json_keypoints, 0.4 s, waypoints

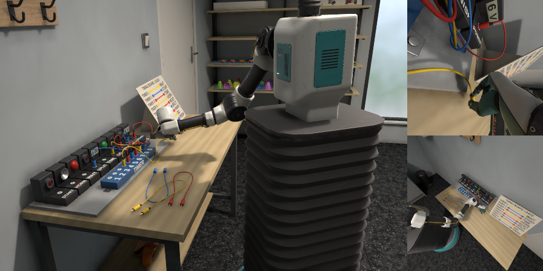R 326 -627 752, -56 -30 -77, 47 -88 0, 1, tips 16 35 124, 16 59 126, 7 44 67, -10 41 59, -22 40 54. Base. Camera 577 883 1307, -25 -91 -34, -96 27 -3
{"arm": {"points": [393.4, -590.7, 844.5, 320.8, -617.6, 752.2, 330.8, -636.4, 752.2], "thumb": [15.6, 35.0, 124.3], "index": [15.8, 59.0, 125.9], "middle": [6.7, 43.5, 66.6], "ring": [-9.6, 41.5, 59.4], "little": [-21.6, 40.4, 53.9]}, "base": [0.0, 0.0, 0.000]}

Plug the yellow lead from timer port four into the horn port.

{"arm": {"points": [388.7, -591.9, 845.3, 310.8, -596.0, 753.5, 314.5, -615.7, 753.5], "thumb": [16.2, 39.6, 123.1], "index": [16.5, 53.7, 124.0], "middle": [6.7, 43.5, 67.2], "ring": [-9.6, 41.5, 60.4], "little": [-20.6, 40.4, 54.9]}, "base": [-0.1, 0.0, 0.000]}
